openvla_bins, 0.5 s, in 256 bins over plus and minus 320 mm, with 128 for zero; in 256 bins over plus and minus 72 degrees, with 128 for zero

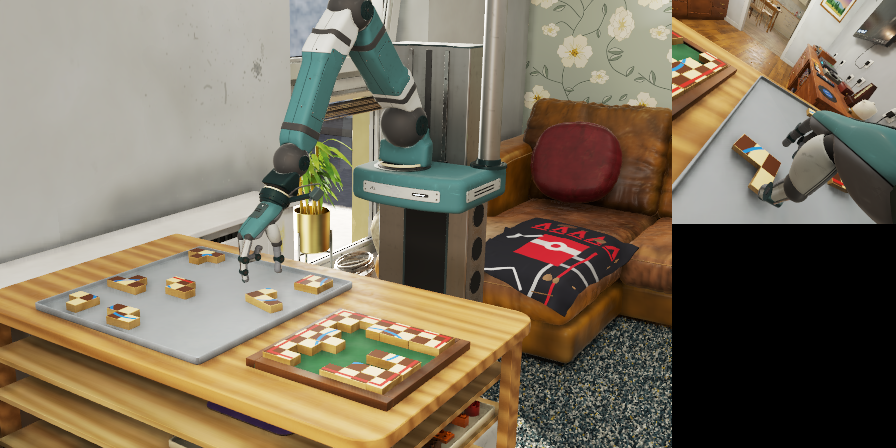R -150 95 1673, 9 98 19, -75 19 -63, 44, tips 15 7 124, 15 87 126, 6 43 74. Base. Camera 610, 0 -96 -27

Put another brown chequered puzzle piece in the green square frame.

128 135 130 128 129 128 116 128 128 128 128 128 128 128 128 128 128 128 128
